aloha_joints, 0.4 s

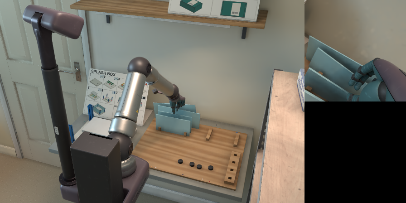R joints -4 55 -14 79 -115 -13 120, 724 -36 149, 6 0 -100, 100 -1 6, 13, tips 15 33 125, 24 61 126, 6 60 125, -10 40 66, -21 39 60. Torso joints 787. Base. Camera -816 -474 1202, 80 30 -53, 35 -94 -1
[-0.066, 0.957, -0.253, 1.382, -2.007, -0.227, 2.096, 0.13, 0.015, 0.033, 0.125, 0.024, 0.061, 0.126, 0.006, 0.060, 0.125, -0.010, 0.040, 0.066, -0.021, 0.039, 0.060, 0.787, 0.000, 0.000, 0.000]

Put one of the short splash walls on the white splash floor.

[0.008, 1.007, -0.135, 1.369, -1.981, -0.147, 2.006, 0.13, 0.015, 0.033, 0.125, 0.024, 0.060, 0.126, 0.006, 0.060, 0.125, -0.010, 0.040, 0.065, -0.021, 0.039, 0.059, 0.787, 0.000, 0.000, 0.000]
